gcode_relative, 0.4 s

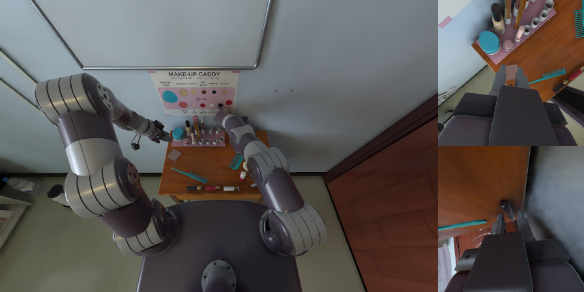R 599 -164 790, 8 -71 -70, 99 0 11, 29. L 463 248 926, 31 -34 -89, -76 -65 -1, 24. Base. Head 0 57. Camera 13 1 1551, 54 0 -84, 0 -100 0

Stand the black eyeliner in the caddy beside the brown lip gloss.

T1 G91 G1 X-0.3 Y-0.1 Z-0.6 A0.0 B0.0 C0.0 S0.2
